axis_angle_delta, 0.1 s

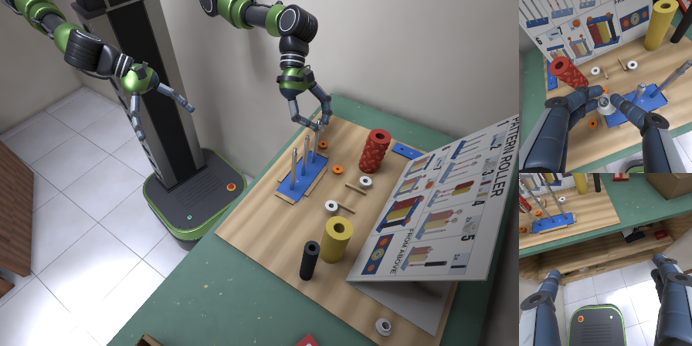R 359 -145 179, 70 0 -71, 1 -100 0, 126, tips 0 -75 146, 12 74 147, -12 74 147. L 635 136 173, 71 3 -70, -22 -94 -26, 12, tips 0 15 145, 12 -12 146, -12 -17 147. Base. Camera 967 -347 687, -48 40 -78, 67 74 -4

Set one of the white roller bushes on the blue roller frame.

right position: 0.0 0.0 0.0; index: 0.0 0.0 0.0
left position: 0.1 0.0 -4.0; gripper: 0.0; thumb: 0.0 -0.2 0.0; index: 0.0 0.0 0.0; middle: 0.0 0.6 -0.2
